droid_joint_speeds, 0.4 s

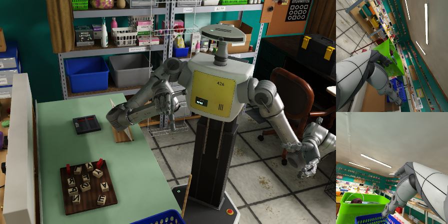R joints 58 30 -37 124 -2 -64 75, 649 19 580, 68 59 -43, 55 -2 84, 74, tips 9 -10 133, 16 112 134, 7 47 80, -11 43 72. L joints -4 36 50 128 -109 60 -88, 484 439 467, 74 -67 12, -67 -70 24, 104, tips 9 10 133, 25 -112 135, 6 -113 135, -11 -113 131. Torso joints 790. Base. Camera 1507 389 1199, -77 -35 -53, -44 90 6

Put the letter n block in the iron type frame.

[0.00, 0.86, -0.71, -0.25, 0.25, 0.74, -0.27, 0.29, 0.000, 0.000, 0.000, 0.000, 0.000, 0.000, 0.000, 0.000, 0.000, 0.000, 0.000, 0.000, 0.00, 0.00, 0.00, 0.00, 0.00, 0.00, 0.00, 0.00, 0.000, 0.000, 0.000, 0.000, 0.000, 0.000, 0.000, 0.000, 0.000, 0.000, 0.000, 0.000, -0.002, 0.000, 0.000, 0.000]
